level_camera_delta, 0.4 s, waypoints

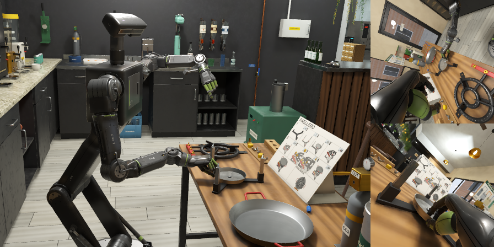R 165 702 1571, 63 78 -2, 78 -63 3, 0, tips 17 41 124, 24 55 125, 2 55 125, -10 43 56, -22 42 51. L 162 422 1983, 41 91 -10, 3 9 100, 17, tips 16 -24 124, 15 -70 125, 7 -44 74, -10 -40 66, -21 -39 59. Base. Camera 734, 1 28 96, 100 -5 0

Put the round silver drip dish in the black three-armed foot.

R500504500500500500503t500497500i500503500m501503500r500500500l501499501 L500500500t500500500i500500500m500500500r500500500l501500500 B501500500
